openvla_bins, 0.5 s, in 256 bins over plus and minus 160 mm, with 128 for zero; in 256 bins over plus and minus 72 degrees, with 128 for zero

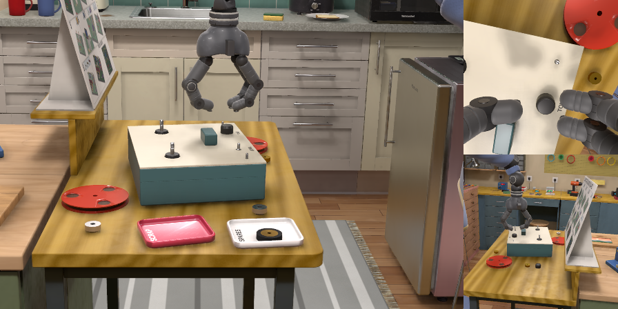R -22 -96 1632, -3 96 29, 94 -8 33, 36, tips 0 -30 158, 15 28 160, -15 29 160. Base. Camera 512, 2 -96 -29

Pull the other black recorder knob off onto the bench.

134 135 122 128 139 131 62 128 128 128 128 128 128 128 128 128 128 128 128
